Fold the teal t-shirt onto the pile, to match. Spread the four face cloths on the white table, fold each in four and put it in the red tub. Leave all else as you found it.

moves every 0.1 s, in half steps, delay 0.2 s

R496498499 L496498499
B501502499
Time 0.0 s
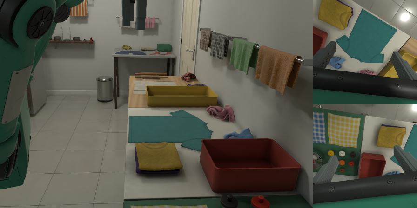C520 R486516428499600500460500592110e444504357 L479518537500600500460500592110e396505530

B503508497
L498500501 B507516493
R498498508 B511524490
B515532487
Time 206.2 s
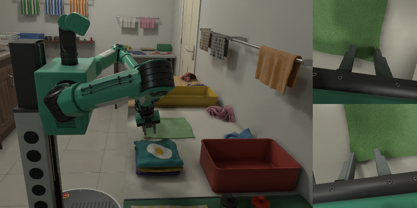C520 R497651541512591539598483511036e501552441 L491650596520591465402517489035e436575694

R489462495495500505500 L488462499505500505500e501476494
R495464497494500507500 L494464499504502507500e505478495
R509474498496500509500 L508474500504500509500
R525482500496500509500 L524482502503500511500
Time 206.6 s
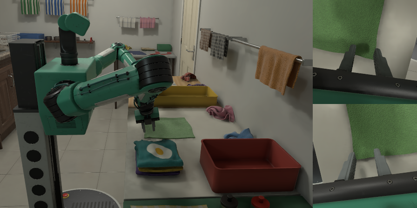C520 R496645541509593536598486510036e498547441 L490645596517593467402514489035e436571693

R543488503498500510500e502508499 L542488505503500511500
R559490505498500510500e508518500 L556490506501500511500
R571494506496500509500 L569492505502500509500
R577496507498500508500 L577494505502500509500
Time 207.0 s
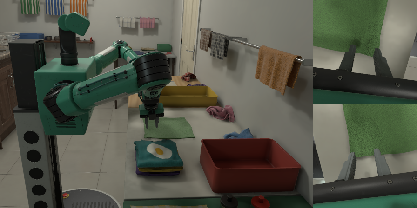C520 R503641541503594534599494511036e499548440 L496641598510594469401507490035e442568690

R569496505499500506500 L571496506500500506500e546492473
R555498504499500504500 L557496504501500504500
R528496503500500502500 L530496504
R508498500
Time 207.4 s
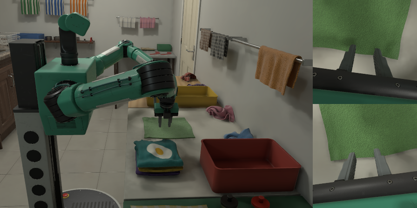C520 R518641543497595531599500511036e502555441 L512641599504595469401501490035e451566685

hold
hold
R480500497500502500496 L482500497500500500496
R462500496 L462500494
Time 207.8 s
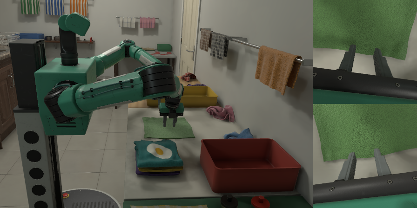C520 R520641543496595531599500511036e502555441 L514640599503595469401500490035e452566684

R441500495e493480504 L444500494
R431502497 L434502493
R429506496 L430508492500498500500
R431512495498500500500 L434512493e474506514
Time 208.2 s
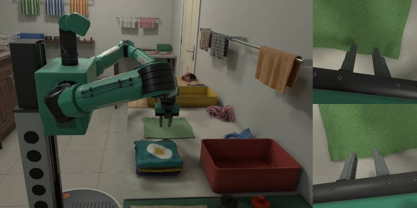C520 R512641543496595531599500510032e501551441 L506641599503595469401500490031e447567687

R441516495 L444514494e479504511
R452516496 L454516494
R466520495 L466518495
R476522498 L476522496
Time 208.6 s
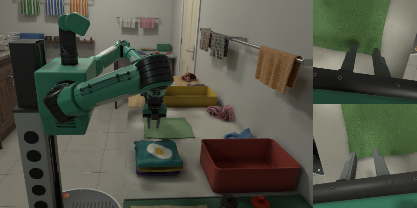C520 R498644542497595530600500510032e500548443 L493644597504595469401500489031e441569690

R488530499 L488530497
R494536499 L497536497
R499536498 L500536498
R500528498e509512513 L499528498
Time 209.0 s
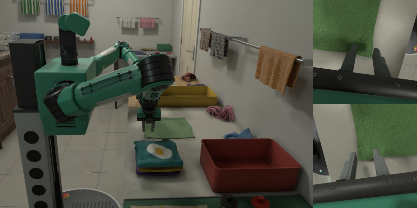C520 R494650542497595530600500510032e502551446 L489649597504595469401500489031e442571691

R499516498 L498516500
hold
hold
hold
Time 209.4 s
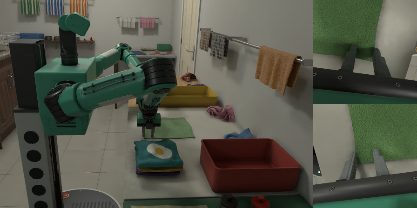C520 R494655542497595530600500510032e503552447 L489655597503595469401500489031e443573691

L499498498
R498500500 L499500498
R498502500 L499502498
R498504500 L499504498
R498504501
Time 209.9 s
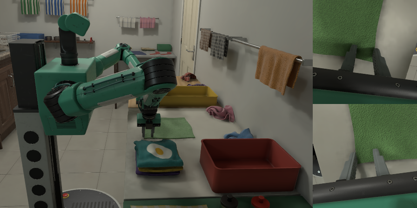C520 R494655542497595530600500510032e503552447 L489655597503595469401500489031e443573690

L499502498
hold
hold
R499504498500500500493 L499502498500500500493
hold
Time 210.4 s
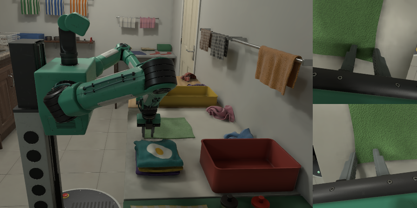C520 R494655542497595530600500510032e503552448 L489655597504595470401500489031e444573690

R498504500500500500493
R498504500500500500493 L499502498500500500493
R498502500500500500493
R499504498500500500493 L499504498500500500493
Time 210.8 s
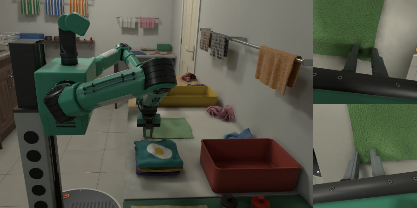C520 R494655542498595530600499510018e503552448 L489655597504595470401500489018e444573690

R499504498500500500494
R499504498500500500496 L499502498500500500496
R498504500500500500497
L497502497500500500497
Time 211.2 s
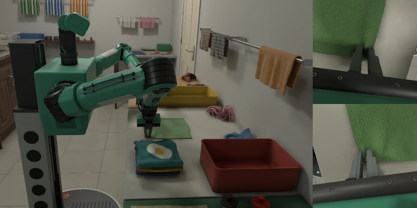C520 R494655542498595531599499510006e503552448 L489655597504595469401501489006e444573690

R499504498500500502497
hold
R499504498500500500500 L498504500
R499504498500500500504
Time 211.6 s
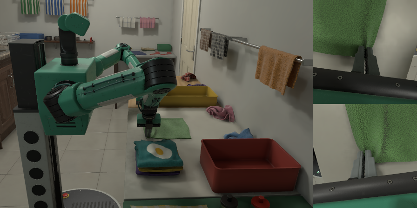C520 R494655542497595531599500510003e503553447 L489655597504595469401501489004e444573690

L499504498500500502504
hold
L498502500
hold
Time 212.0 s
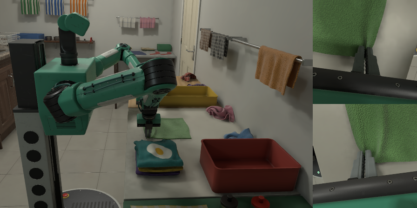C520 R494655542497595531599500510004e503553447 L489655597503595469401500489004e444574690

L499504498
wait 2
R502492499499500504500 L500492498500500502500
R506478500499500506500 L502478499500500506500
R513462499498500510500 L510462501499500510500
R516452500499498512500 L515450500499500512500
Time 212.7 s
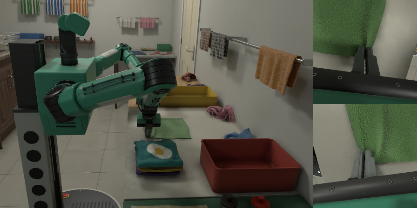C520 R495654542495595530599502510004e503553446 L489654597502595469401499489004e444573690

R523448500500498515500 L521446499500500515500
R529452501500498516500 L527450501500500516500
R539456502497500518500 L535456501499500518500e530480481
R545460503497500520500 L543458503497500520500e535480476
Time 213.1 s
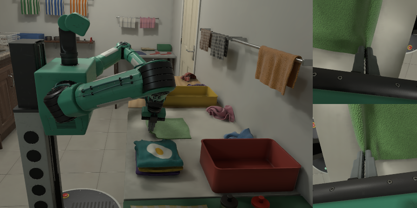C520 R499644542487595529599511511004e502554441 L493644597493595469401489489004e446569688

R550462505497500520500 L550462505497500520500
R555468504499500520500 L557468504499500520500
R559478505499500520500e517524523 L559478503499500520500
R559488505497500520500 L557488502499500520500
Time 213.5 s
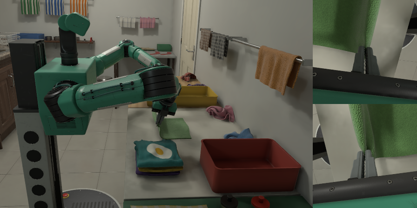C520 R509636543473592528596525511004e504559442 L503636598480592467404475489004e454566683

R557502504497500520500 L557500504499500520500
R557514504497500520500 L557512504499500520500
R557524502499500520500 L557524502497500520500e559520453
R555530504499500520500 L555530502497500520500
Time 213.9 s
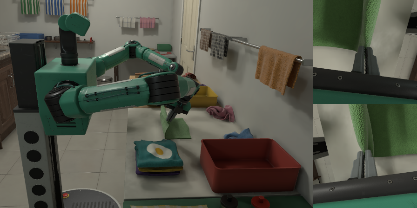C520 R522635544459587526591540510004e508566449 L516634599466587466409460490004e466568675

R549536502497500518500 L549534502499500520500
R543538503498500516500 L543536503499500518500
R536538503498502514500 L536540503498500514500
R531540502498502514500 L531540502499498512500
